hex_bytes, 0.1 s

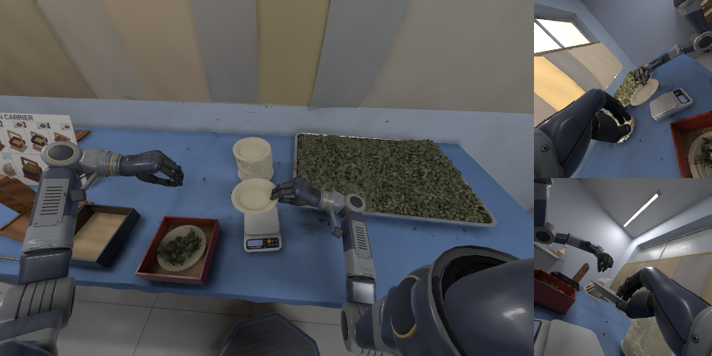R 28 487 367, -87 46 18, -45 -89 9, 0, tips 15 42 124, 23 55 125, 6 53 125, -10 43 56, -22 41 51. L -269 417 371, 47 87 17, -85 50 -18, 4, tips 15 -37 125, 23 -56 126, 6 -56 125, -10 -40 66, -22 -39 60. Base. Head -12 47. Camera 1382, 0 73 68, 100 0 0

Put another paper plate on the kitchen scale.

84275C7F28197BB82EFFF8008008008008008008008008008008008008008008008577EE8577F77E880EF63800800800800800800800800800800800800800800800800800800800800
